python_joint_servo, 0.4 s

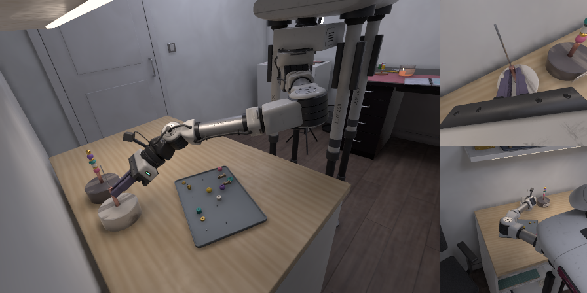R joints -38 91 99 93 143 39 -65, 959 -140 95, 82 -29 -50, -34 -94 -1, 10. Torso joints 584. Base. Camera 1066 414 458, -60 -64 -48, -69 71 -9
arm.servo_j([-0.669, 1.588, 1.733, 1.629, 2.490, 0.675, -1.132])
arm.gripper.move(0.010)
torso.move(0.584)
base.move(0.000, 0.000, 0.000)

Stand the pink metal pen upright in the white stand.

arm.servo_j([-0.667, 1.541, 1.743, 1.618, 2.543, 0.668, -1.140])
arm.gripper.move(0.000)
